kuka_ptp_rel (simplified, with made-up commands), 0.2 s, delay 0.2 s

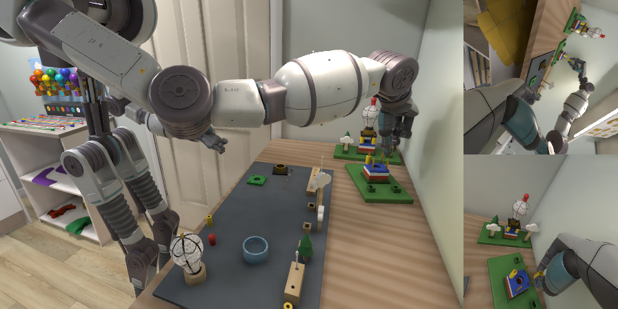R joints 63 8 -42 54 51 -59 -21, 891 33 131, 4 4 -100, 70 71 6, 0, tips 22 43 153, 25 71 155, 9 55 78. L joints -33 19 0 119 128 -44 40, 319 127 146, 30 -72 62, -69 29 66, 119, tips 21 14 152, 30 -130 154, 6 -130 154. Torso joints 564. Base. Camera 632 -689 415, -26 88 -40, 96 25 -7

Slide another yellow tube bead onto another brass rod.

R: PTP_REL {A1 -0.50, A2 0.07, A3 0.08, A4 -0.05, A5 -0.06, A6 0.93, A7 -0.47}
R: GRIP(0.0)
